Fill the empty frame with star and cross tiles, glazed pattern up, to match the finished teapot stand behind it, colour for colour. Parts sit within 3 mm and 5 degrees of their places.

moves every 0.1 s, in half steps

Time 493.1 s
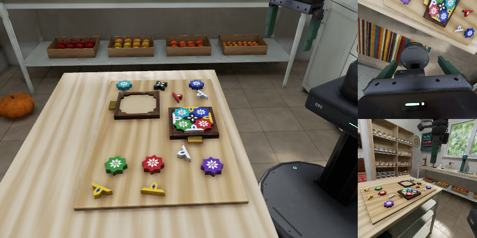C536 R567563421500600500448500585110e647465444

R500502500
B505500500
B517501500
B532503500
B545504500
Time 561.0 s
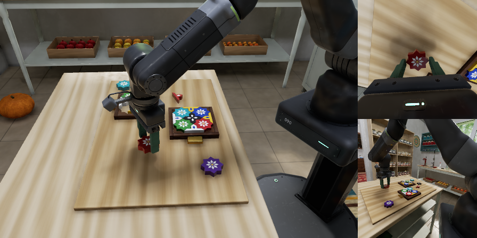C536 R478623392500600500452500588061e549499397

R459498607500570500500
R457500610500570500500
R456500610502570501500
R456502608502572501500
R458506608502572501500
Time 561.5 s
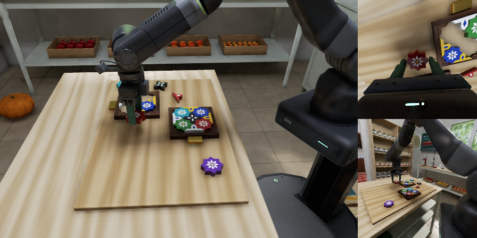C536 R465623422501600500519500598061e540504413

R458510608499570502500
R460514601499566502500
R466516588502558501500
R478516558502538501500
R491512529500520500500
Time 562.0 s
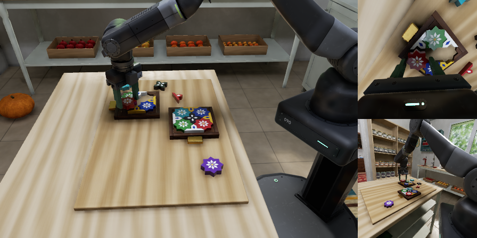C536 R456627445501600500564500577061e533513426

R499506510
R501500503501502503500
hold
hold
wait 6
R503502497
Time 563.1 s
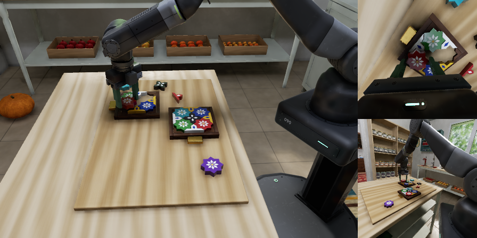C536 R455627446500600500565500576061e532514427

R503504497
R503506497
R504508499
R504510499
R504510499
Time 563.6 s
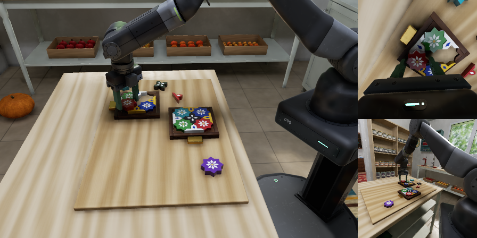C536 R456629445500600500565500576061e532515427

R503508499
R503508499
R503510499500500500500
R504510499
R503508499
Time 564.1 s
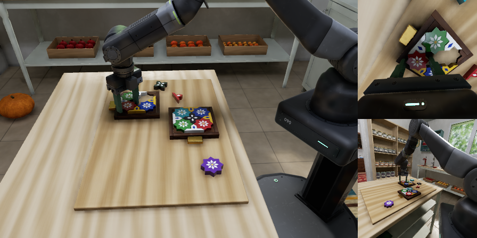C536 R455632445500600500565500576061e531516427

R503506499
hold
hold
R504500499
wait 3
R504500499500500500510
R504500499500500500508
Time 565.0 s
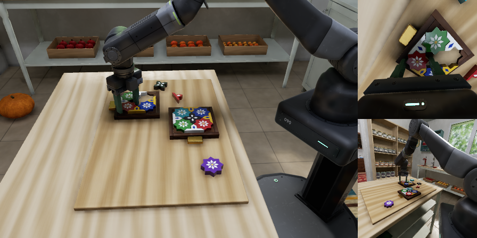C536 R456632445500600500565500576061e531516427

hold
hold
hold
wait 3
R503486499
R500472500
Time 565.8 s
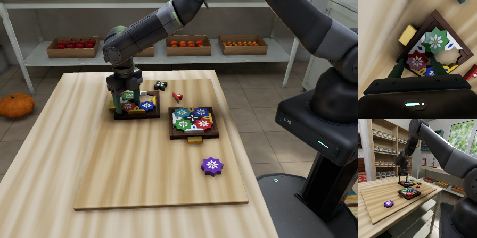C536 R456631445500600500565500576069e531516427

R498468514
R496476534500500500508
R485486569
R475494601500502500500
R472504617
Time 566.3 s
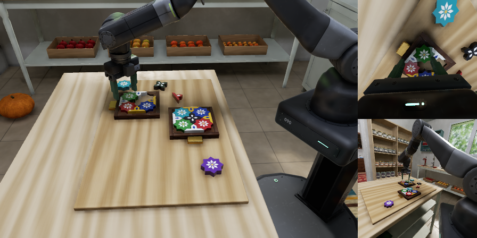C536 R451626460500600500566500575069e530518435

R474508618
R476510610
R479512594500502500500
R489512564
R496510532
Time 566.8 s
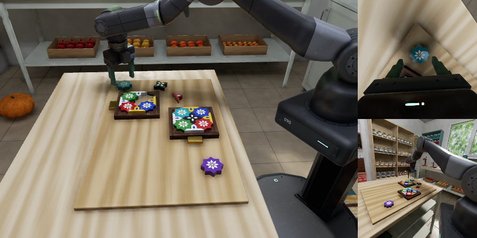C536 R444629487501600499567500574077e525533450

R501504511
hold
hold
hold
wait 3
R507510498
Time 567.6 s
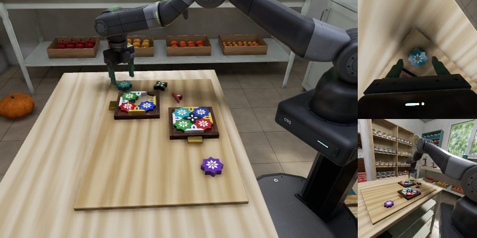C536 R444629488501600500567500575077e525535451

R507520498
R507524498
R506522500502500501460
R504516499502500501460
R505508497499500502460
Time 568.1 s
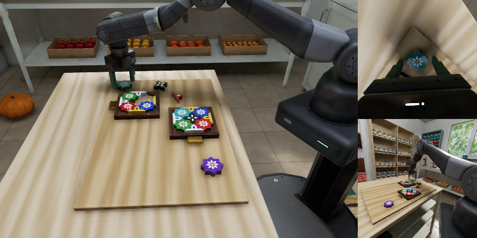C536 R444635488501600500567499575077e524537451

hold
R505500497500500500490
R504500499500500500490
R504500499500500500490
hold
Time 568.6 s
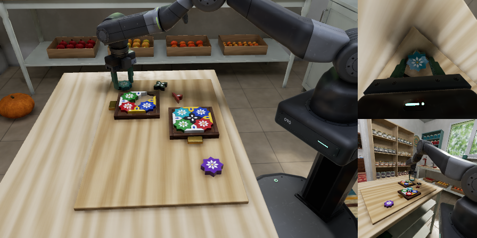C536 R444635488501600500567500575061e524537451

hold
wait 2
R505472497
R508446496
R514442490
R524458478
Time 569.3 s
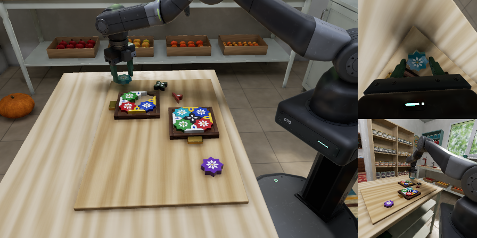C536 R445626488500600500567500575061e526531450

R545474457
R563488440500498500500
R572500430
R574508429
R569514431500498500500
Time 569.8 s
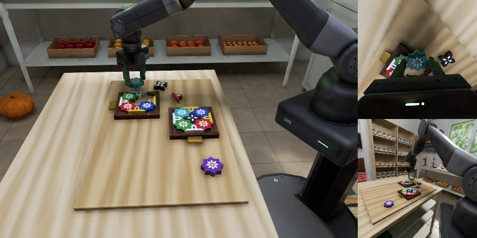C536 R461624472500600500566500575061e535512441

R562518442
R543516461
R523510480
R511506491
hold
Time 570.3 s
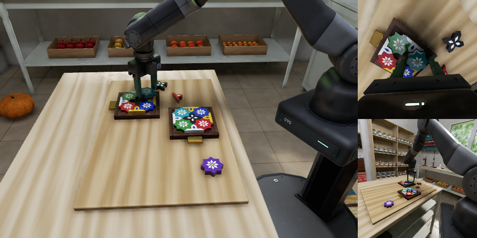C536 R470627463500600500565500576061e538506436

hold
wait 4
R502500501
R500502500
R500504500
R502508501
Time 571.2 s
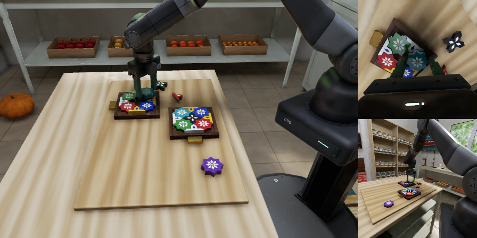C536 R470628463500600500565500576061e538507437

R504508499
R504508499
R503508499
R503510499
R503508499
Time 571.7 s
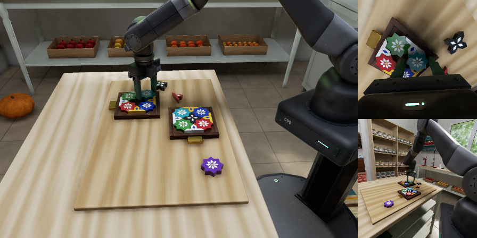C536 R470630463500600500565500576061e537508437

R503508499
R504508501
R506510502
hold
R504504499
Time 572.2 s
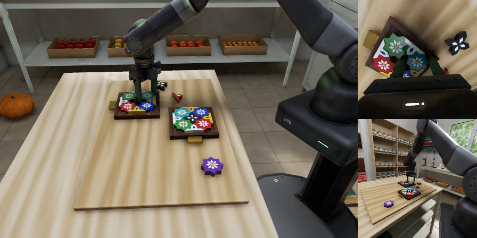C536 R470632463500600500565500576061e536509437

R504500499
hold
R503500499
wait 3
R503500499500500500510
R502500501500500500508
hold
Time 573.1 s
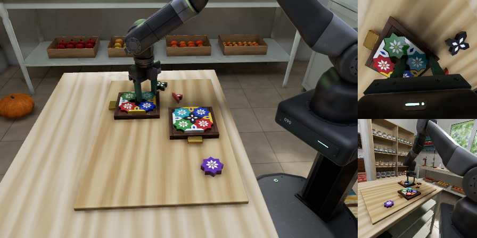C536 R470632463501600500565500576063e536509437

hold
hold
hold
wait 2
R504484499
R504470499
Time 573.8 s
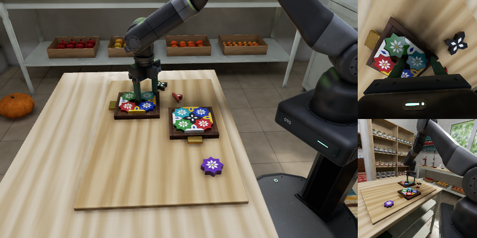C536 R470630463501600500565500576069e537509437

R509468511499504502500
R514476529499510502508
R526490558500522500500
R537502583500532500500
R541508592500532500500
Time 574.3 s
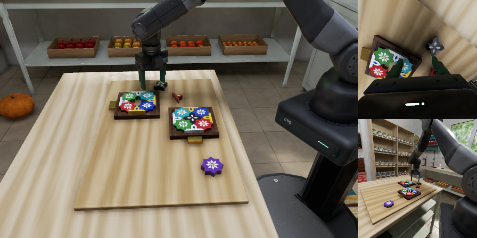C536 R476627478500600500578500562077e541505444

R537512583500530500500
R525512554502522501500
R515510528502510501500
R508506509500504500500
R505502504
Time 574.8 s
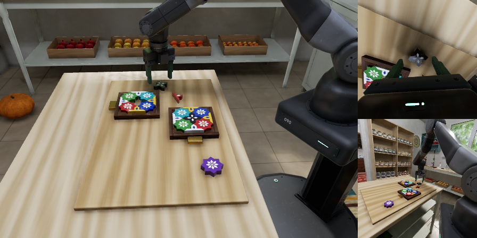C536 R480629489500600500586500551077e542506452

hold
hold
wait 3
R505510497
R505518497
R504522499
